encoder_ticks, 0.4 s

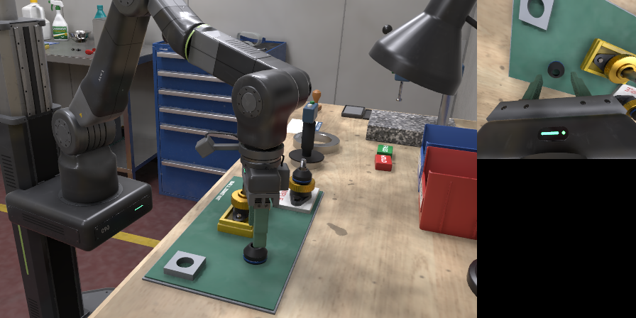R joints 12 45 60 0 76 136, 638 -187 64, 0 0 -100, -54 84 0, 57. Torso joints 404. Camera 904 -777 457, -42 82 -38, 88 47 3
2181,2555,2727,2048,2910,3591,57,404

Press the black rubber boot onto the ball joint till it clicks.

2182,2565,2740,2048,2887,3591,57,404
